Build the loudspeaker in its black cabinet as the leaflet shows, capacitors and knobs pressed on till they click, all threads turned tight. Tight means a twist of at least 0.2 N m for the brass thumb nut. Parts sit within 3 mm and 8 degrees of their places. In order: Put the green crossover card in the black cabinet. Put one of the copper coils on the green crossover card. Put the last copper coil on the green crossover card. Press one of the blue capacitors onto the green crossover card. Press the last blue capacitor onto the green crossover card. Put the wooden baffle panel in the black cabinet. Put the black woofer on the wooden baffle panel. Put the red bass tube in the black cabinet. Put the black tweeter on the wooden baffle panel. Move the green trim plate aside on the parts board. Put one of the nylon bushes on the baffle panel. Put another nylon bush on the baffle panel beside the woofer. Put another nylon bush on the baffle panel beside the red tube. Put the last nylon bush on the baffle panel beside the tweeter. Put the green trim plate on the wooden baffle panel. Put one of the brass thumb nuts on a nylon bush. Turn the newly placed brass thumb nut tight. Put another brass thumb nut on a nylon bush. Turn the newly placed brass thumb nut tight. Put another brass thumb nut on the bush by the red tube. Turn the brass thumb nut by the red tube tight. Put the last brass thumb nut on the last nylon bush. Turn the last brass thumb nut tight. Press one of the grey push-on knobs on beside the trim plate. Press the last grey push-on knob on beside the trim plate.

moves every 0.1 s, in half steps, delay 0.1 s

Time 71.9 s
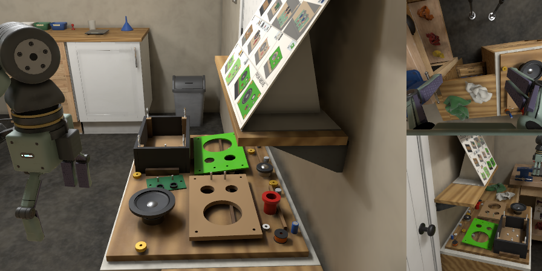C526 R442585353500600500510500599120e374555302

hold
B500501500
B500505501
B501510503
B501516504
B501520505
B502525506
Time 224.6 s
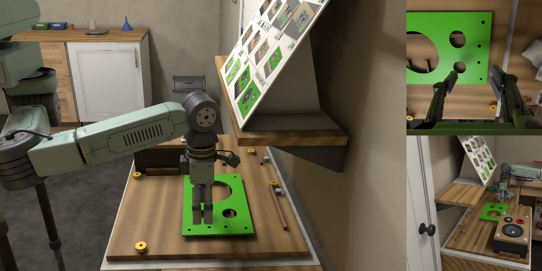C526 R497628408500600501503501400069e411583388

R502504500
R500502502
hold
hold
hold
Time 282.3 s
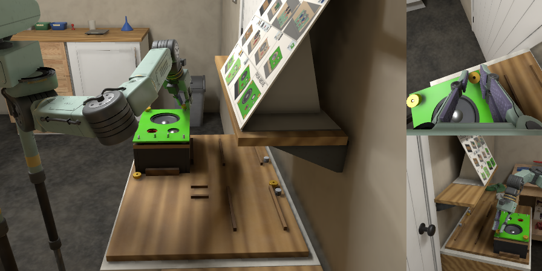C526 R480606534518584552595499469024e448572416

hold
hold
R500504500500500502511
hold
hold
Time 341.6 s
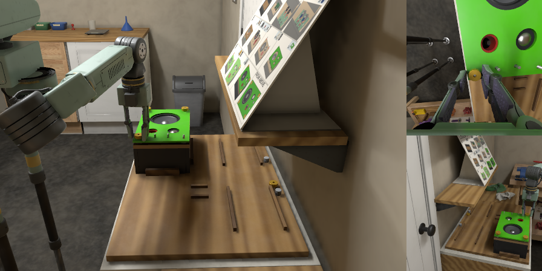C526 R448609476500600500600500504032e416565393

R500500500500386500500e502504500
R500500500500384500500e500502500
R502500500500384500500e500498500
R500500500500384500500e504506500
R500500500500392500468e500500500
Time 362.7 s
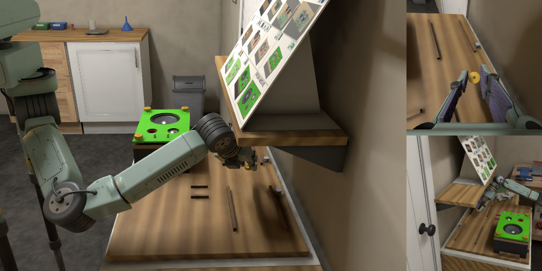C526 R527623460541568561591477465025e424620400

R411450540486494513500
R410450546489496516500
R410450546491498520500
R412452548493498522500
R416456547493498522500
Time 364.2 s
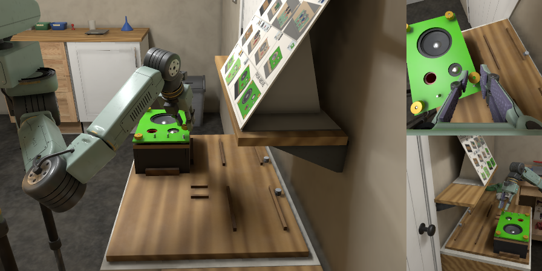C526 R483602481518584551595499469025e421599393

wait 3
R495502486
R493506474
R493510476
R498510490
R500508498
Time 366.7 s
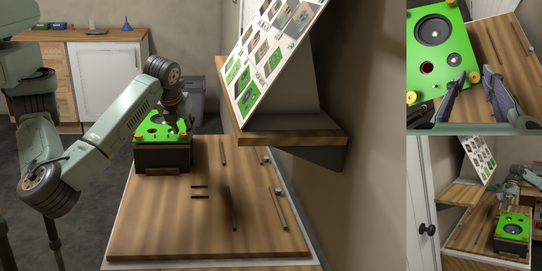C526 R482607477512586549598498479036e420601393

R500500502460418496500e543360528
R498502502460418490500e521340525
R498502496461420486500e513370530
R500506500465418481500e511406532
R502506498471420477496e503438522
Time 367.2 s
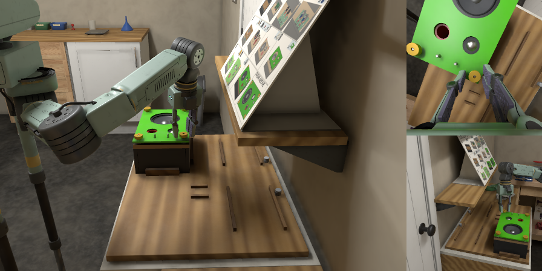C526 R482608478492599515586499551036e432572401

R500502498483420483500
R500500498496426492500e506510502
R502502500500426500500e498494500
R500500500500432500468
R500498500500462500500
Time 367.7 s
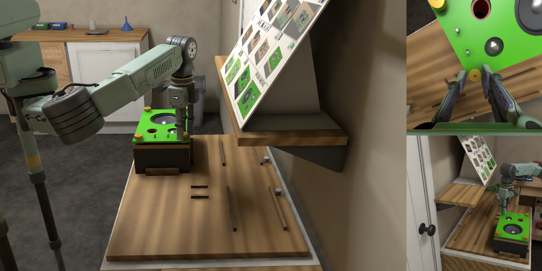C526 R482609477500600500532500595032e433565404

R500500500500500500500
R502502500500552500500
R500502500500594500500e484460503
R500502500500610500500
R500502500500618500500e482462505
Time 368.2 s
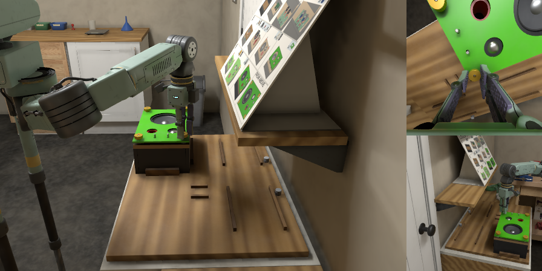C526 R482608477500600500548500588024e431561404

R502502500500616500500e494488502
R502502500500616500500e498494502
R502502500500614498500e500500500
R502502500500616498500e498498500
R502502498500616500500e500502500
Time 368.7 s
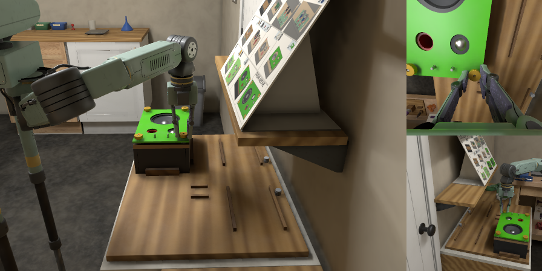C526 R482608478500600500600500500024e429556405

R502502498500616500500e502506498
R502502498500618500500e502502500
R502502498500614500500e502502500
R502502498500614500500e500498502
R502502498500616500500e500502500
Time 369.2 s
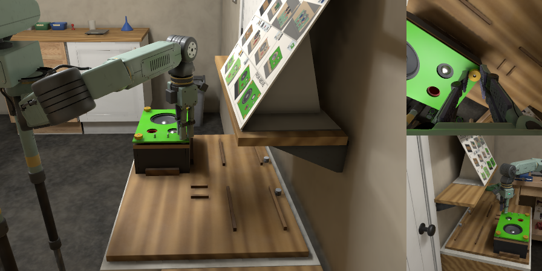C526 R482608478500600500549500413024e429556405

R500502498500616500500e498498500
R500502498500618500500e502504500
R500502498500618500500e500500500
R500502498500616500500e504508500
R500502498500616500500e498498500
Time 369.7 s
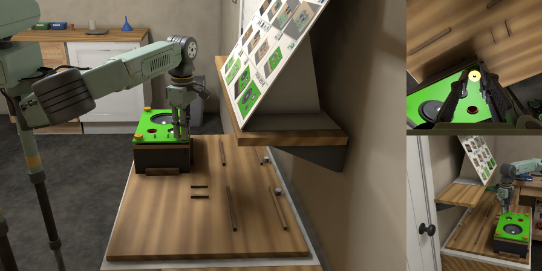C526 R482608478500600500449500414024e429556405

R500502498500616500500e502504500
R500502498500618500500e498494502
R500502498500608500500
R500502498500568500500
hold
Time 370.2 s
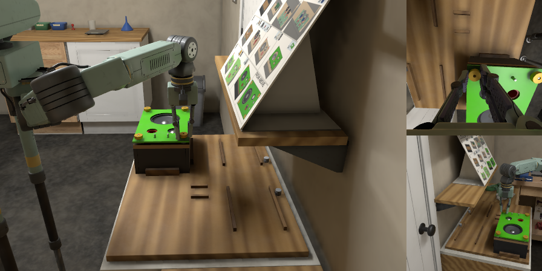C526 R483608478500600500400500501024e428554405

R500502500500504500500
hold
hold
R500502500500494500510
R500502500500484500508
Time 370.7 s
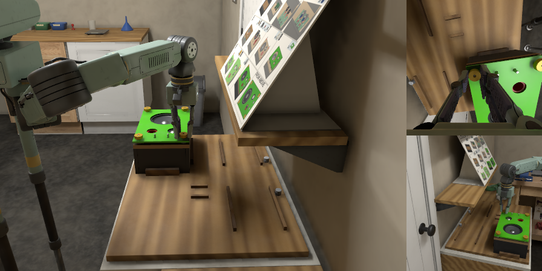C526 R483609477500600500401500513024e428552406

R500502500500448500500
R500500500500408500500e518542491
R500498500500388500500
R500500500500386500500
R500500500498384500500
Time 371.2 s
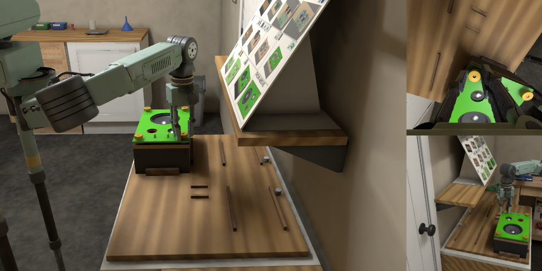C526 R483609477500600500415500448032e430559404

R500500502498388500500e510522500
R500500502500386500500e504510500
R500500500500386500500e502508498
R500500500500386500500e500498500
R498502500500386500500e498496500
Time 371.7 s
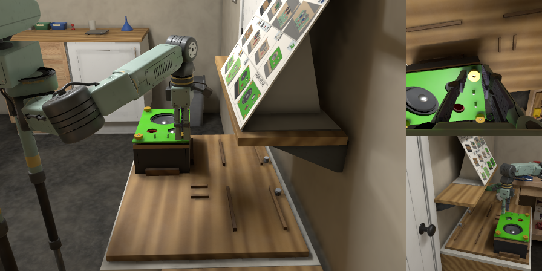C526 R483609477500600500501500400032e433565404

R498500500500386500500e496492500
R500500500500388500500
R500500498500384500500e500498502
R500500500500384500500
R500498500500386500500e498496500
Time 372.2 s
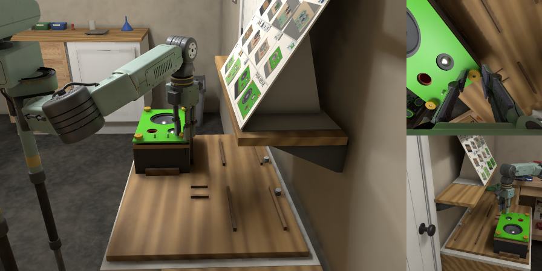C526 R482609477500600500587500450032e433565404

R500500500500386500500e500500500
R500500498498388500500e502502500
R500500500500386500500e500498500
R500502500500386500500e500498502
R500500500500386500500e496492500
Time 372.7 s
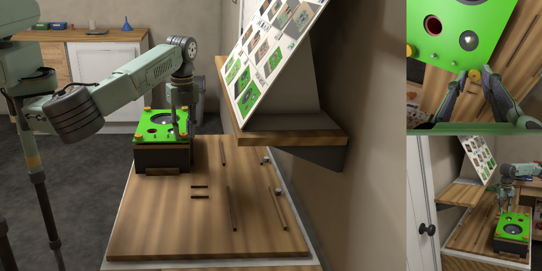C526 R482609477500600500582500558032e433565404

R500500500500384500500
R500500500500394500468e498494500
R500502500500436500500e494482502
R500500498498492500500
R500500500500548500500
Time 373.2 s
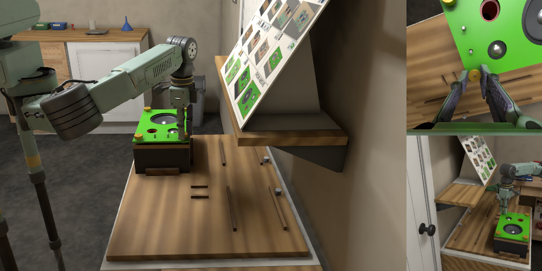C526 R482609477500600500526500597024e432564404

R500500500500592500500
R500500500500614500500
R500500500500616500500e490476504
R500500500500618500500e494486502
R500500500500618500500e500502500
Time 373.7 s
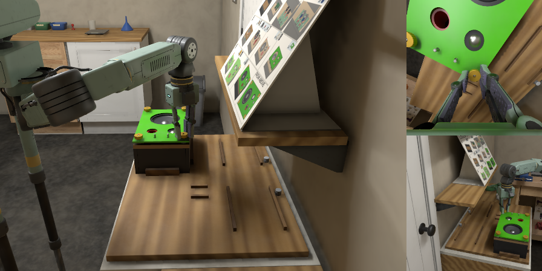C526 R482609477500600500590500543024e429557405

R502500500500616500500e498496500
R502500500500614500500e502504500
R502500500500616498500e498496500
R502500500500616500500e502502500
R502500500500618500500e500498500
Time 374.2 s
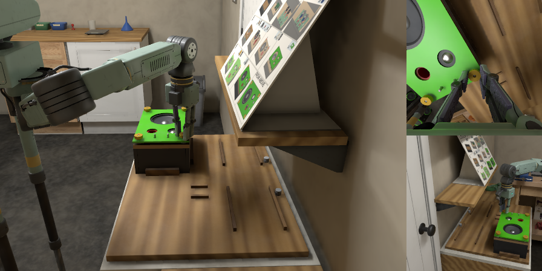C526 R482609478500600500575500434024e429556405

R502500498500616500500e502506500
R502500498500616500500e498498500
R502500498498616500500e502502500
R502500498498616500500e498492502
R502500498500616500500e500502500
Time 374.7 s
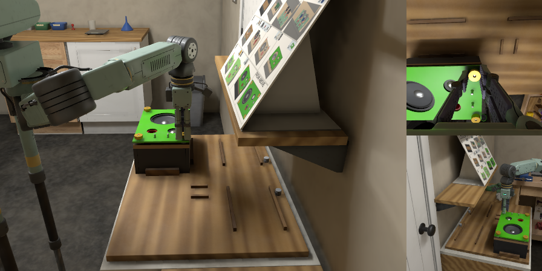C526 R482609478500600500489500401024e429556405

R500500498500614498500e498498500
R500500498498618500500e502502500
R500500498500618500500e502502500
R500500498500614500500e500502500
R500500498500616500500
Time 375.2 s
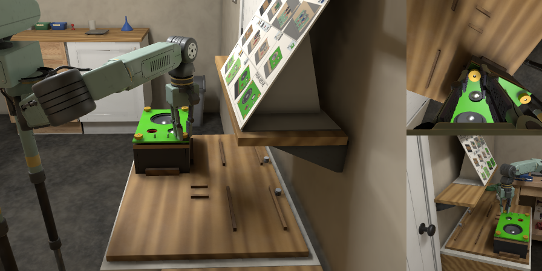C526 R482609478500600500408500461024e429557405

R500500498500608500500e486466509
R500500498500568500500
R500500498500526500500
hold
hold
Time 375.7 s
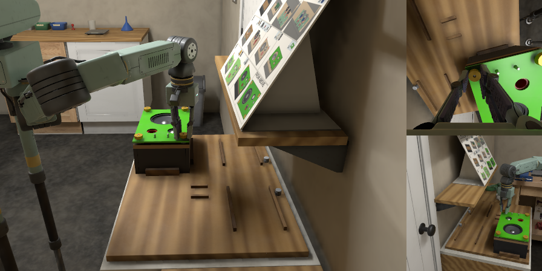C526 R483609478500600500403500522024e427552406

R500500500498494500510
R500498500498482500508
R500498500500446500500
R500500500500408500500
R500502500500386500500e522552491
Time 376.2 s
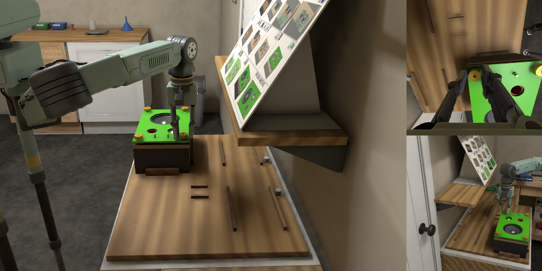C526 R483609477500600500400500495032e428553405

R500500502500384500500
R500500502500382502500
R500500500498386500500
R500502500500384500500e504510500
R500502500500382500500
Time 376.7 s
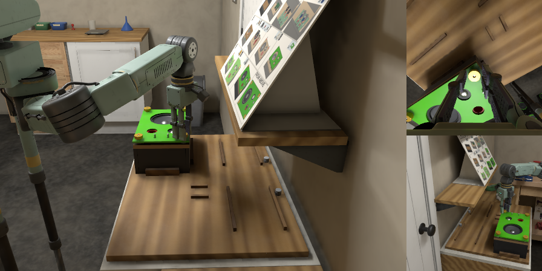C526 R483609477500600500455500411032e433565404

R498500500500384500500e498494500
R498500500500384500500
R500500500500386500500e498494500
R500500500500382500500e500502500
R500500500500384500500e496490502
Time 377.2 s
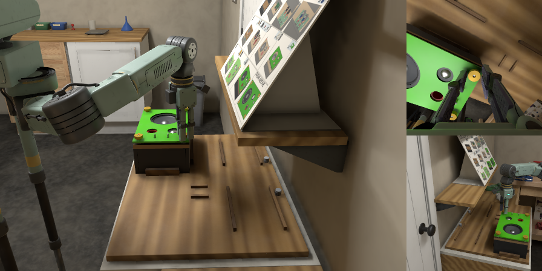C526 R482609478500600500555500417032e433565404

R500500500500382500500e500498502
R500500498500382500500e500500500
R500500500500384500500e500502498
R500500500500382500500e504506502
R500500500500384500500e498496500
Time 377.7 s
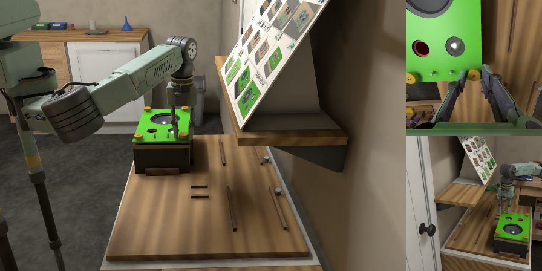C526 R482609477500600500600500508032e433565404

R500500500500384500500e500500500
R500500500500384500500e496490500
R500500500500384500500
R500500498498394500468e498494500
R500500500500434500500e494484502
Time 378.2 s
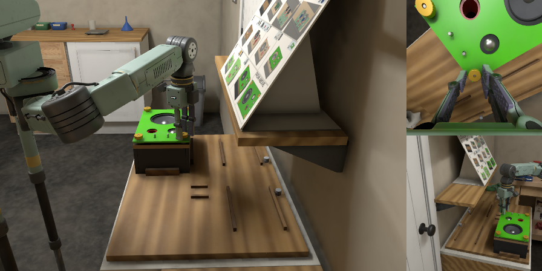C526 R482609477500600500534500594030e433565404

R500500500500490500500
R500500500500548500500
R500500500500592500500
R500500500500614500500
R500500500500616500500e492480502
